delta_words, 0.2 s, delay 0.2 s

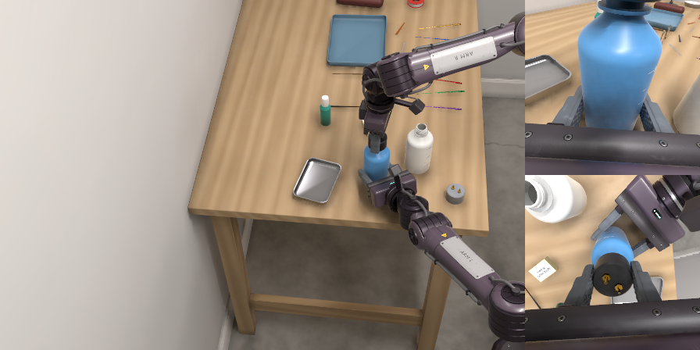R 169 1297 1128, 0 100 -1, -33 -1 -94, 44. L 168 1414 1132, -33 31 89, 94 0 35, 62. Camera 1450, -7 78 62, 100 8 0

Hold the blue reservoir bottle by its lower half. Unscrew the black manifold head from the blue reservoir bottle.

R away 1 ccw 54 tipleft 1 close 10 L near 1 tipaway 0 close 10
